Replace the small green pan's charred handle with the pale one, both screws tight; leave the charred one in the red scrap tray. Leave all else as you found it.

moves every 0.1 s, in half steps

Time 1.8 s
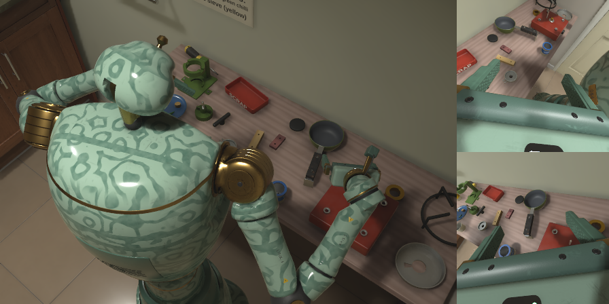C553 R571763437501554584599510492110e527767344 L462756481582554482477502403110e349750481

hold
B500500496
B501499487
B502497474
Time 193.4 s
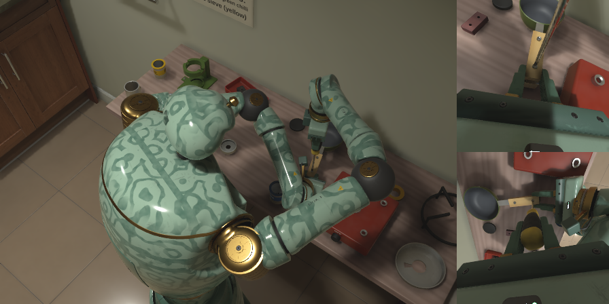C553 R554774459500600500483500401028e570712389 L554813458530561573592500462025e509750478

R501498498501388498500
R498498499501386498500
R498498499498386499500
R500498500498386499500
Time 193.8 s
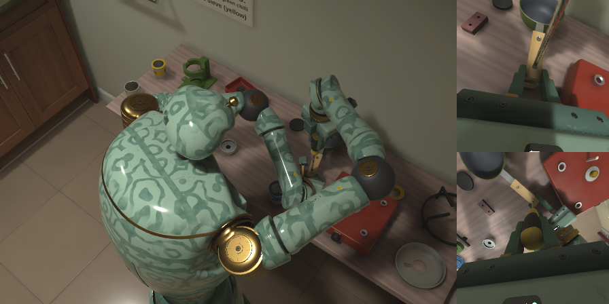C553 R554774459500600500561500421028e570711388 L554813458530561573593500462025e509750478

R500498500500386500500
R501500498500386500500
R501500498501386498500
R501498498501386498500
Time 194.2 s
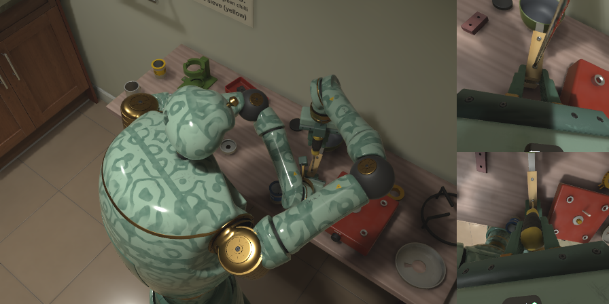C553 R554774459499600500600501491028e569709388 L554813458530561573593500462025e509750478

R500498500498386499500
R500498500498388499500
R499498502500386500500
R500498500500386500500
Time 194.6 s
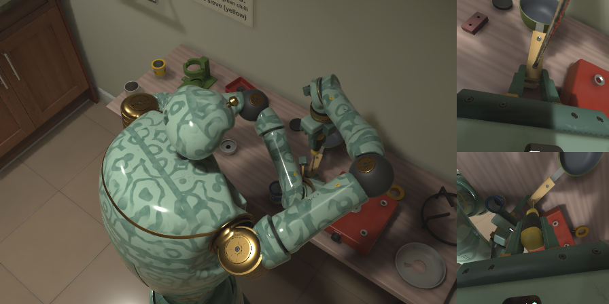C553 R554774459500600500574500567028e569708388 L554813458530561573593500462025e509750478

R500498500498386499500
R500500500499388497500
R499500502500386500500
R499500502500394500500
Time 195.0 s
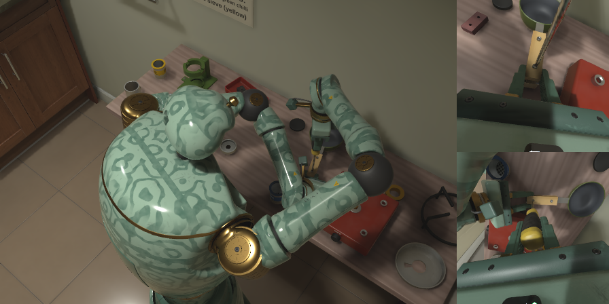C553 R554774459500600500501500600028e568707389 L554813458530561573593500462025e509750478

R499502502500432500500
R498506499500482500500
R499506497500536500500
R499506497500578500500
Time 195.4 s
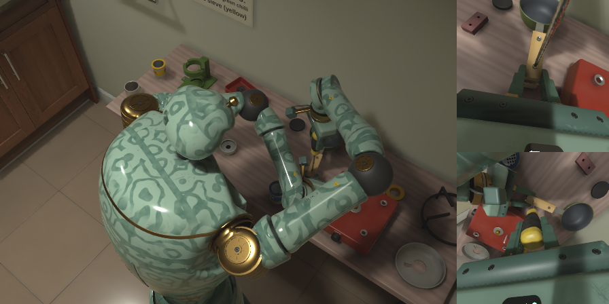C553 R554775459500600500482500598028e568708389 L554813458530561573593500462025e509750478

R499506497500600500500
R499504497499606502500
R499504497499604502500
R499504497499604502500
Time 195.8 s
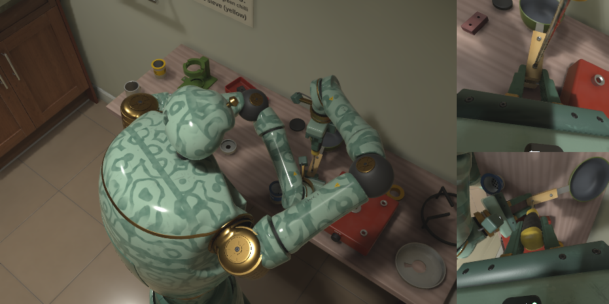C553 R554775459500600500552500586028e569709389 L554813458530561573593500462025e509750478

R498504499499606502500
R498504499499604502500
R496504499500604500500
R496504499500604500500
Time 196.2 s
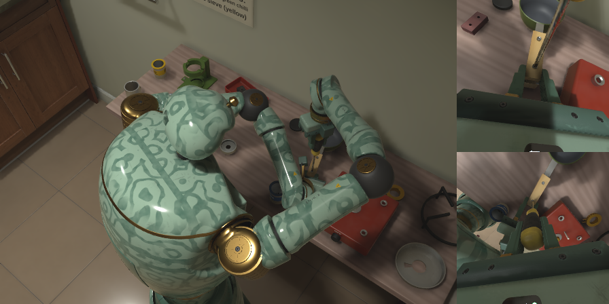C553 R554775459500600500596500527028e569709389 L554813458530561573593500462025e509750478

R498504499501604503500
R498504499501604503500
R498504499501606503500
R498504499501606503500
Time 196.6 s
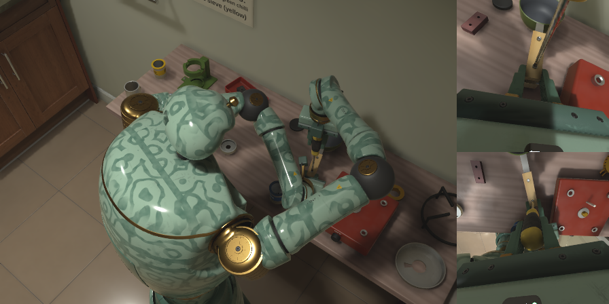C553 R554775459500600500589500455028e570711388 L554813458530561573593500462025e509750478

R498504499501604503500
R497504501499598502500
R497504501499564502500
hold
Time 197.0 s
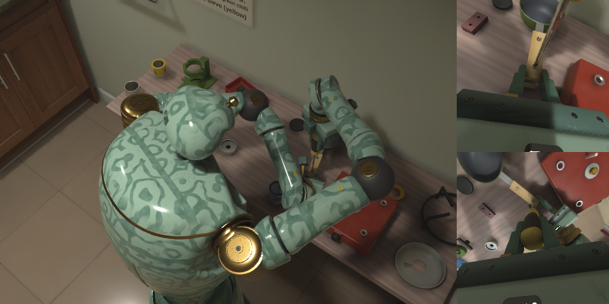C553 R554775459500600500546500411028e570712389 L554813458530561573593500462025e509750478

hold
hold
R498504499502548501500e501500496
R498504499502594501500
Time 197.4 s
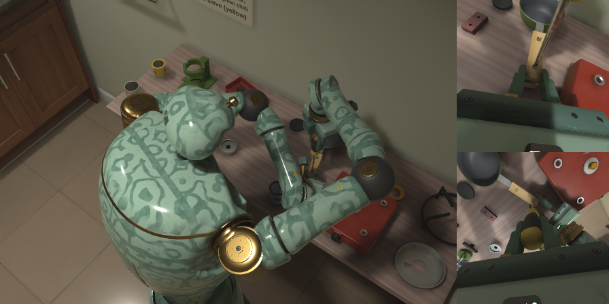C553 R554775459500600500534500406028e570712389 L554813458530561573593500462025e509750478

R500504500501616503500
R501504503501618503500
R501504503501618503500
R500504500502612501500
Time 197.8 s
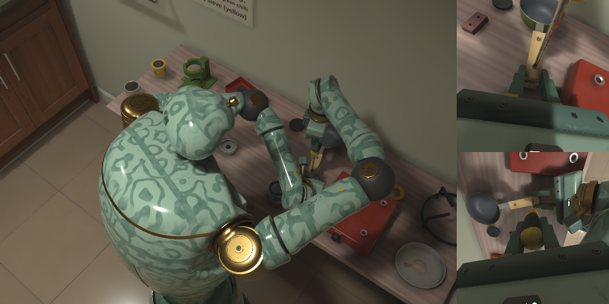C553 R554775459500600500455500411028e570713389 L554813458530561573592500462025e509750478

R500504500502574501500
hold
hold
hold
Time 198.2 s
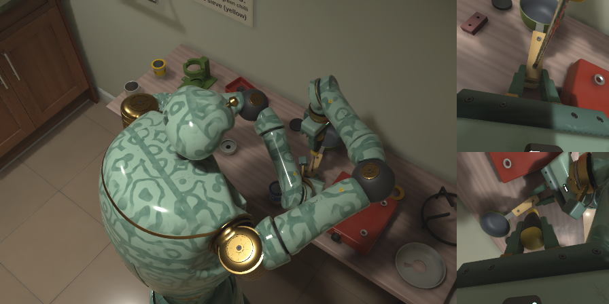C553 R554775459500600500431501428028e571714389 L554813458531561573592500461025e509751478

R500504500500554500500
R502504501502592501500
R502504501502574501500
hold
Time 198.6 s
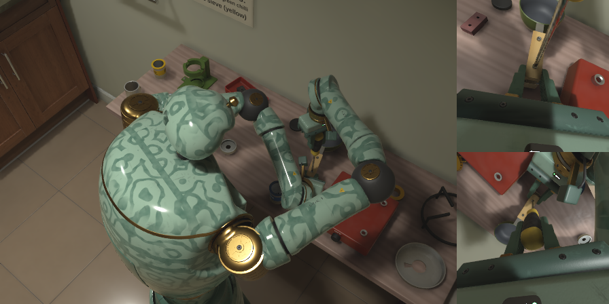C553 R554775460501600500408501460028e571715389 L554813458531561573592500461025e509751478

R500504500500512500500
hold
R501504498500506500500
R501504498500496500500
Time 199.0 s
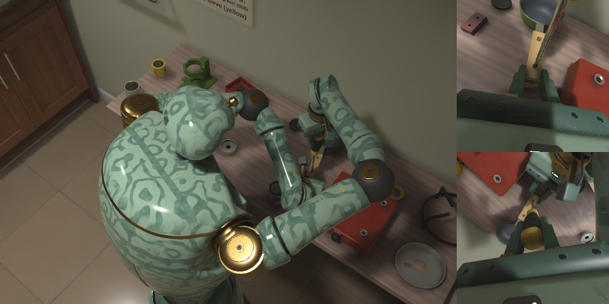C553 R554775460501600500408501462028e571715389 L554813458531561573592500461025e509751478

R501504498500488500500
R500504500500490500500
hold
hold
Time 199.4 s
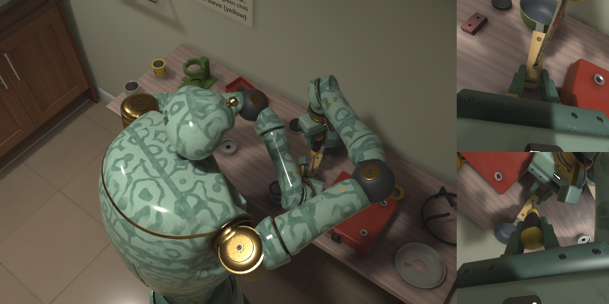C553 R554775460501600500410501456028e571715389 L554813458531561573592500461025e509751478

R500494500
R501484498
R500476500
R498476499500492500500
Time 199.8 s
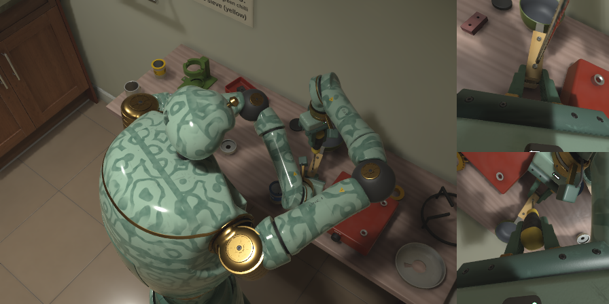C553 R554772460501600500410501456028e571714389 L555813458530561573592500462025e509750478

R498484499500456500500
R498494499500416500500
R498498499498398499500
R498498499499394497500
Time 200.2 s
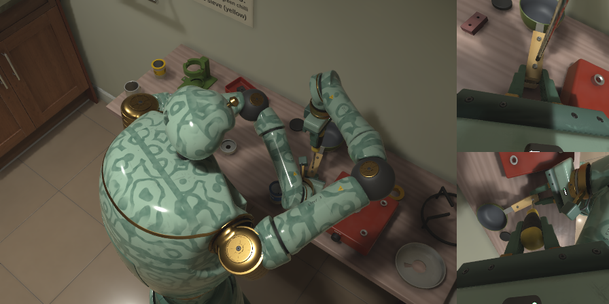C553 R554770459500600500450500413028e570711388 L555813458531561573592500462025e509750478

R498498499500394500500
R499500497500394500500
R499500497500392500500
R499498497501400498500 L497500501500498500523
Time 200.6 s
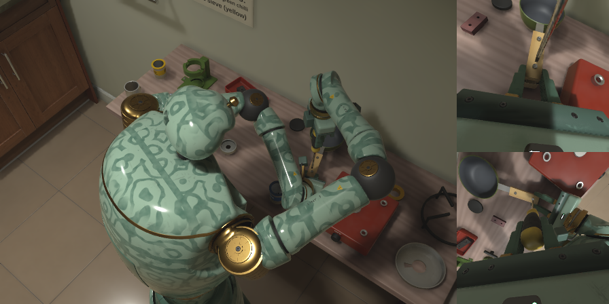C553 R554771459499600500525501403028e570710388 L555813458531561573592500462025e509750478

R499498502503434499500
R500498506506472502500 L498498499
R500498511509492504500 L495482492497498501500
R499498513513494505500 L491460486495498502500
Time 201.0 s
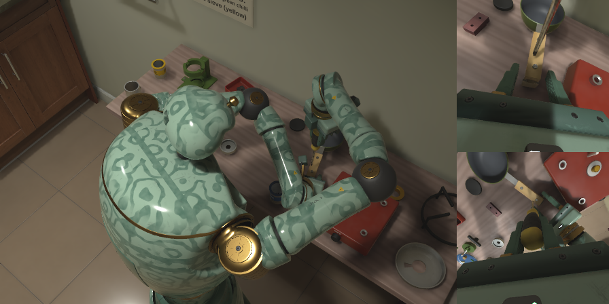C553 R554770461498600505545506411028e570711387 L554811457530562572593500462048e509749478

R499500515517494506500 L484446487487494499495
R500500517520492510500 L474442496481488495492
R500500517521492508500 L467452513476484491500
R497500514521492508500 L465464525472480489500
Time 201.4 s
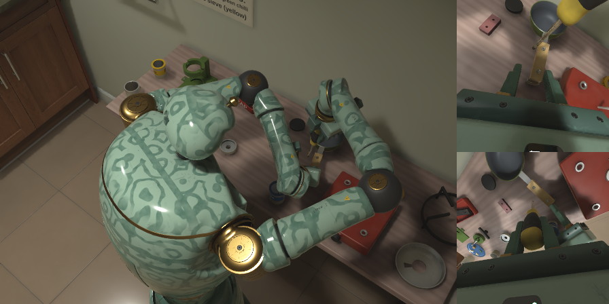C553 R554771464491598519550521416028e573715383 L548800458527571565595490470040e508738483

R496498511521492508500 L465470529470478488500
R496498509520492510500 L466470527470478488500e467482569
R495498507520492510500 L468472526470478488500
R493498506521492508500 L471472525470478488500
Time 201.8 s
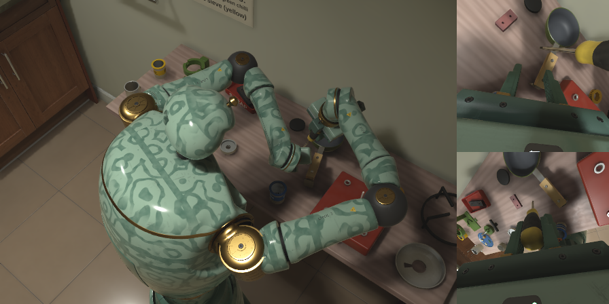C553 R553771466483593532552536423028e576721378 L542794463525582552597477489040e501733498

R494500504519492507500 L474472524471478487500
R494498504519492507500 L476470523471478487500
R492498503521490508500 L479470522470478488500
R493498502521492508500 L481470521472478489500
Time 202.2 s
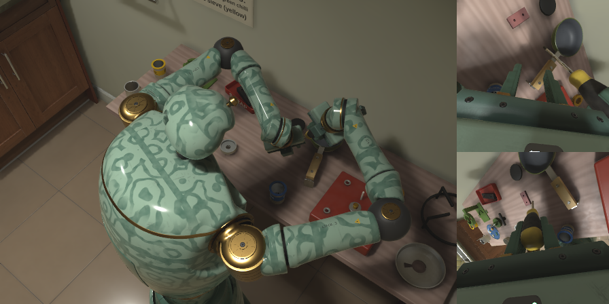C553 R552771467475586544554550433028e579727372 L537787468526589537594468511040e492731511

R494498500520492510500 L484468519472478489500
R494496500520492510500 L486466518470478488500e450508547
R491496501521492508500 L488466519470478488500
R491498501521492508500 L490468520471478487500
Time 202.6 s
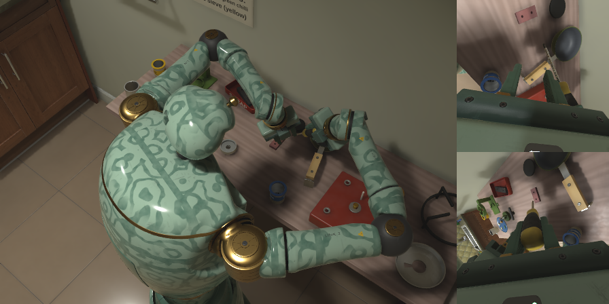C553 R550770467467577554554562444028e580734367 L534780472529593522588465532040e481732520

R492496499521490508500 L495470519471480487500
R492498499519490507500 L497472518470480488500
R494496500519492507500 L503474520472480489500
R494496500520492510500 L505476521473478487500
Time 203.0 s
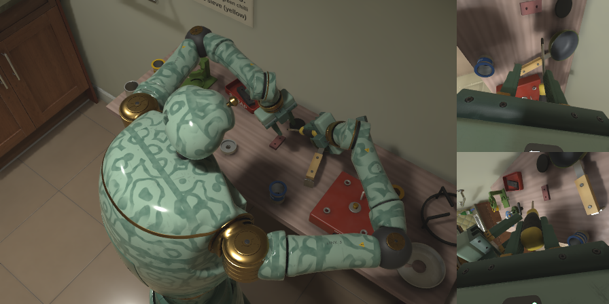C553 R549769467460567562554573457028e581740362 L534775477536593507578466552040e471734527

R494496500518492509500 L507478520471478487500
R494498500515494506500 L510480519473480487500
R494498500511496504500 L509486516478484489500
R496498499507496503500 L506490511485490494500
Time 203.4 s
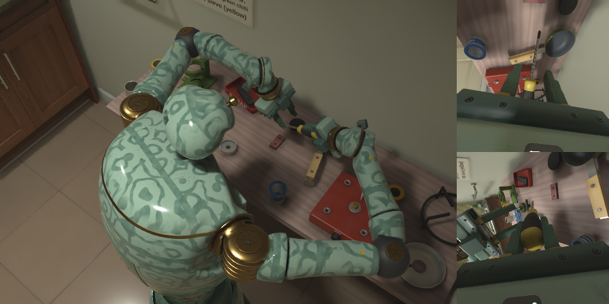C553 R548769468454559567552579467028e580746359 L536771480543590496567471568040e462738531

R499498497504498501500 L503494503493494497500
hold
hold
hold
L503510497500502500482
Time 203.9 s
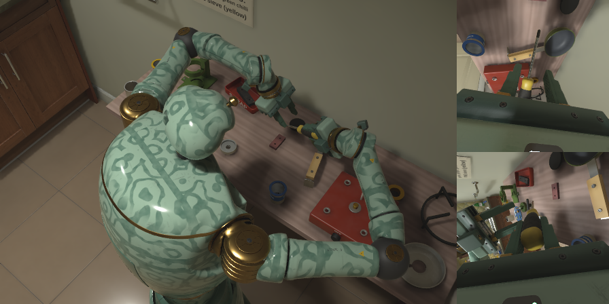C553 R548769467453558567552579467028e580747359 L536771481544590495566472570040e461738532

L511522494
L516530491
L517532489
L513528494
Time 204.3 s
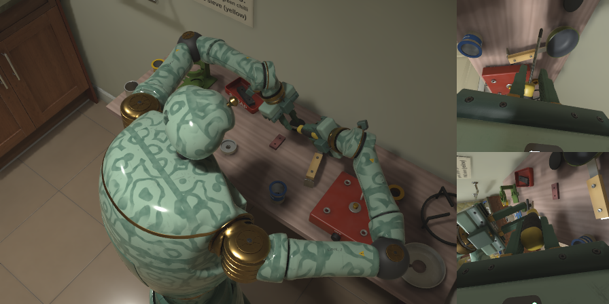C553 R548769467453558567552579467028e580747359 L540776479543590494567472569022e464742531

L510522497
hold
hold
hold
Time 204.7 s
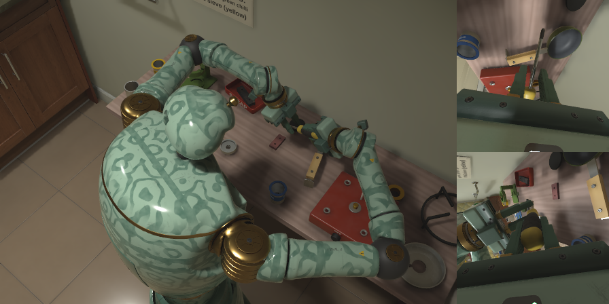C553 R548769467453558567552579467028e580747359 L541779479544590494567472569022e465744530

L498500499500500500478
hold
hold
hold
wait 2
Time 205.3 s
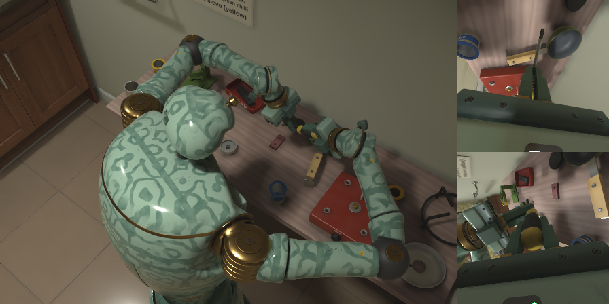C553 R548769467453558567552579467028e580747359 L541779479544590494566472569005e465744530

R500498500502500501527
hold
R500498500500500500500
hold
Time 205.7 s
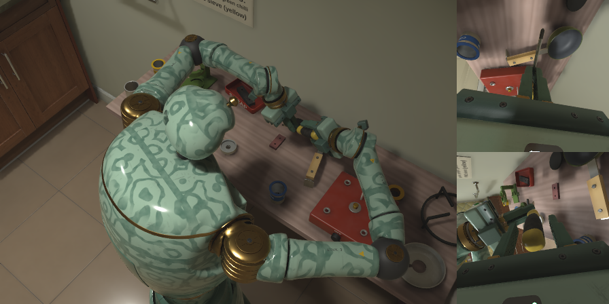C553 R548769467453558567552579468055e580747359 L541779479543590494567472569005e465744530

R504492491
R513480477
R527464457 L497498503498496499500
R538448440 L492498510496490500500
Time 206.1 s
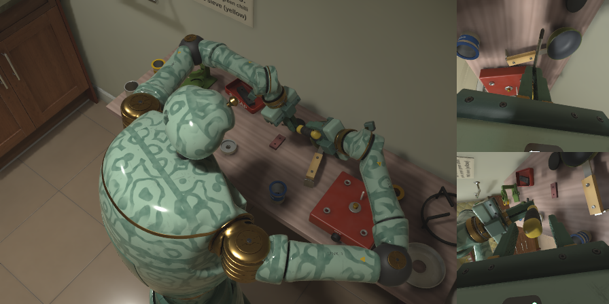C553 R552764461453558567551579468055e580745354 L541779480544590494565473571005e464744530

R539446438 L484500519491482501500e477508508
R532456450 L476500529487472501500
R519474469 L471502536487466501500
R507488488 L472502539484466502500
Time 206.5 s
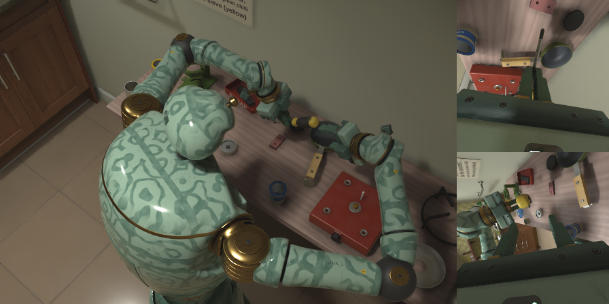C553 R558756452453558567552579468055e580741345 L536780486544590495550480584005e458745533

L470504538484466502500
L470502538484464502500
L470502538486464503500
L470502538486466503500
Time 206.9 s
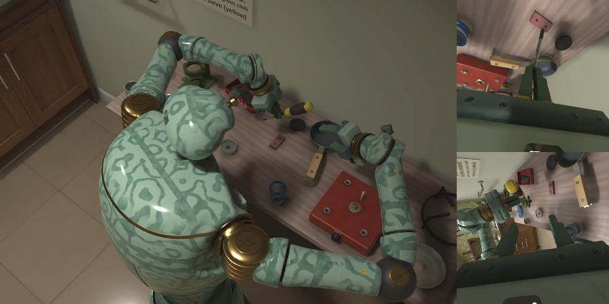C553 R558756452453558567552579468055e580741345 L530781494543590496526492596005e448745535

L470502538484466502500
L470502540484466502500
L470502540485466501500
L470502540487464501500
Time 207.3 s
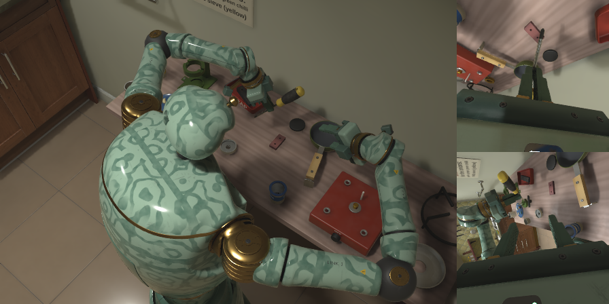C553 R558756452453558567552579468055e580741345 L524781502543590496502503600005e438744536

L469502542486464503500
L467500541484466502500
L466500543485466501500
L466500545487466501500
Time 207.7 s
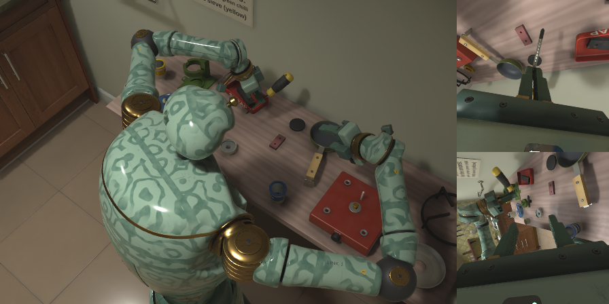C553 R558756452453558567552579468055e580741345 L517782511542591497476514596005e427743536

L466500543486466503500
L466500545486464503500
L465500546487464501500
L463498546485464501500
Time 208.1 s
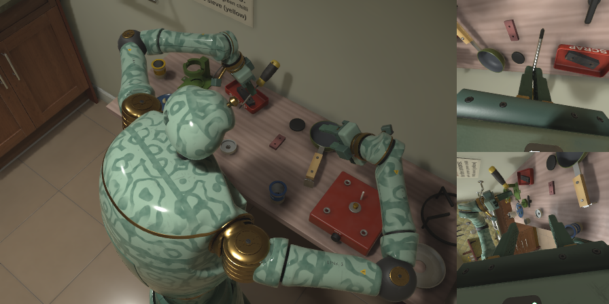C553 R558756452453558567552579468055e580741345 L510782521542591498452524585005e417742535

L463498546485466501500
L462500548487466501500
L462500548487464501500
L462498548487464501500
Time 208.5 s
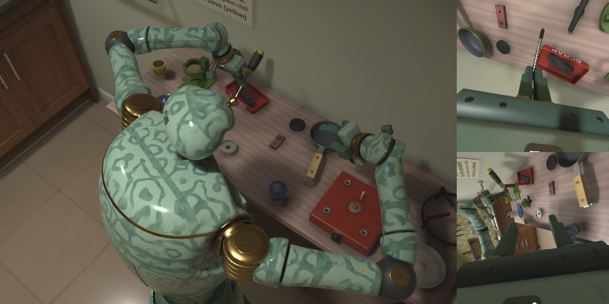C553 R558756452453558567552579468055e580741345 L502782531541591499432531567005e408740532

L462498549486466503500
L461498551486466503500
L461498551487464501500
L462498549487464501500
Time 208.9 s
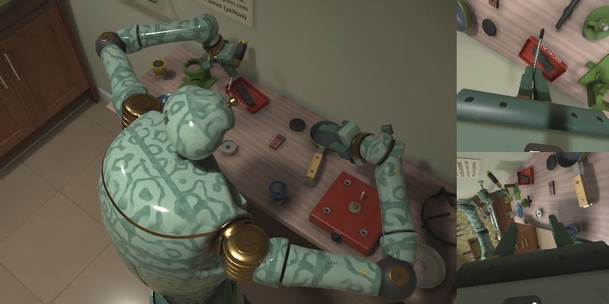C553 R558756452453558567552579468055e580741345 L494782542540592499418536543005e402739530

L461498551487464501500
L463500552487464501500
L462500554489464502500
L462502554489466502500
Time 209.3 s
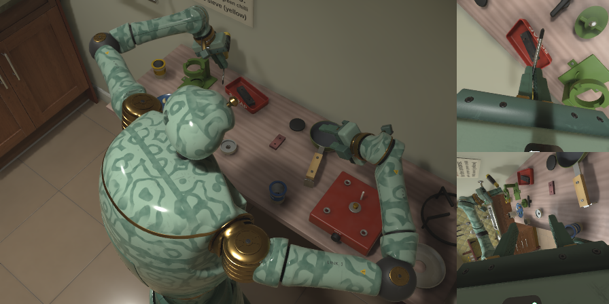C553 R558756452453558567552579468055e580741345 L486782553539592500409538517005e397738528

L464502555487466501500
L466502555487464501500
L467502558489464502500
L467504558489464502500
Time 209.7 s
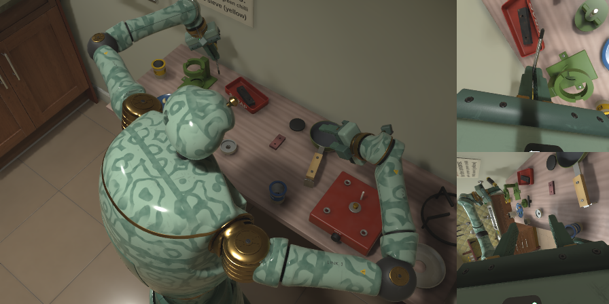C553 R558756452453558567552579468055e580741345 L479783565538592501408538489005e396738527

L468506561487464501500
L469508563487464501500
L470510566489464502500
L474512567491464501500
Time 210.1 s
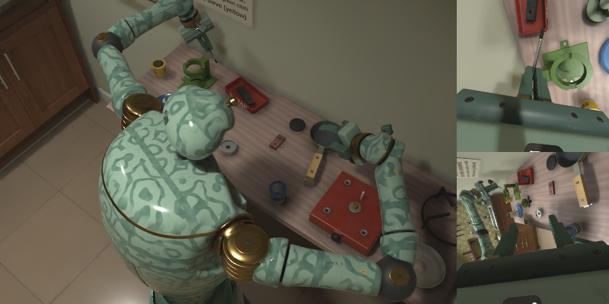C553 R558756452453558567552579468055e580741345 L473785579537593501414535462005e399739528

L475514570489464500500
L475516570489464502500
L477534564491468501500
L483562549495476502500
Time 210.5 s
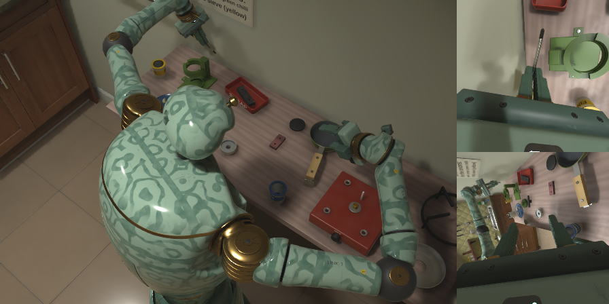C553 R558756452453558567552579468055e580741345 L468791593537593502426530440005e406741532

L488588532497484501500e525516508
L492600516
L496590505
L498572499
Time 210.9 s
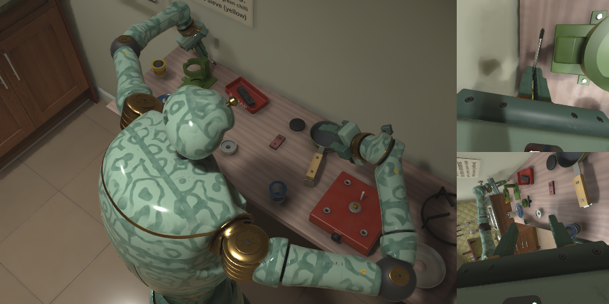C553 R558756452453558567552579468055e579741345 L467811596536593502429529436005e411746533

L498542499
L498516499
hold
L501498498
hold
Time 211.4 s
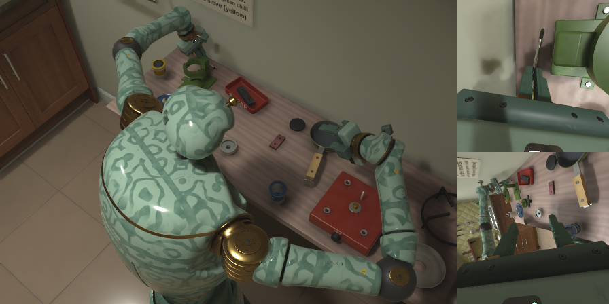C553 R558756452453558567552579468055e579741345 L467815596536593503429529436005e412748533

hold
L501518498
L503536499
L501538498
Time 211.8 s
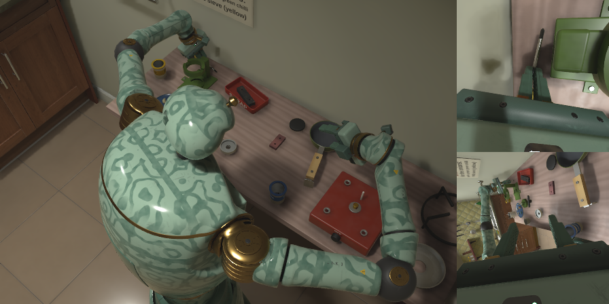C553 R558756452453558567552579468055e579741345 L467820596536593503429529436005e413749533

L498526499
L498514499
hold
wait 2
L500502500
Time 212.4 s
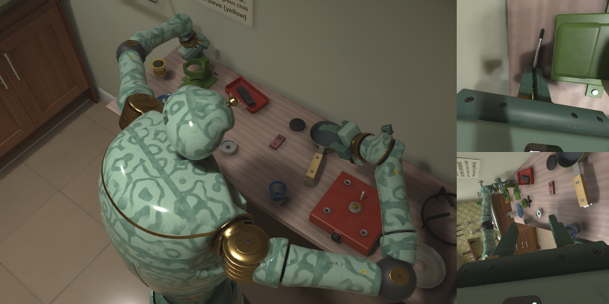C553 R558756452453558567552579468055e579741345 L467822596536593503429529436005e414751533

L500504500
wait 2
L501500498500502500511
L499498497
L498498499
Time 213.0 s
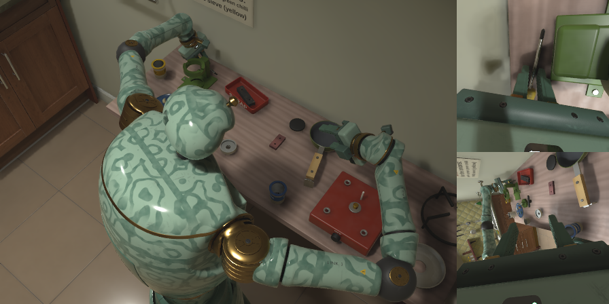C553 R558756452453558567552579468055e579741345 L467822596536593503429530436015e414751533

L496498499
L496482499
L496460499
L494434498
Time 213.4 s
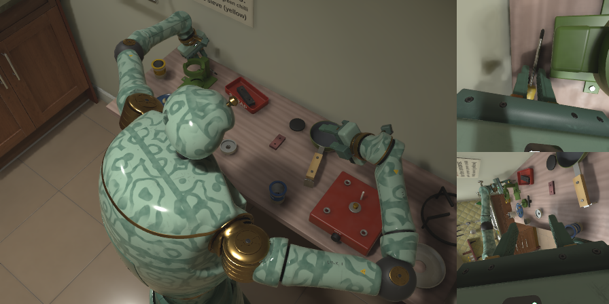C553 R558756453453558567552579468055e579741345 L467818596536593503429529436016e413749533

L488416498500498500534
L475406497
L467406498498500499500
L462410498
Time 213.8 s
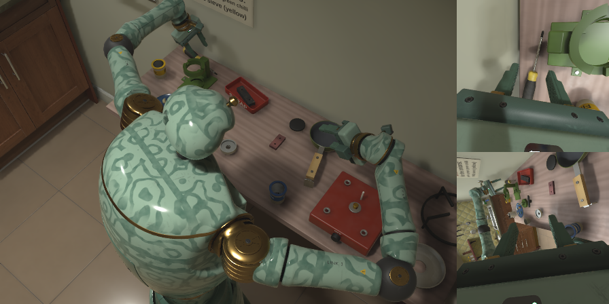C553 R558756452453558567552579468055e579741345 L462799595536593503429530436050e406743531

L462416498
L468434498
L481452499
L492476499
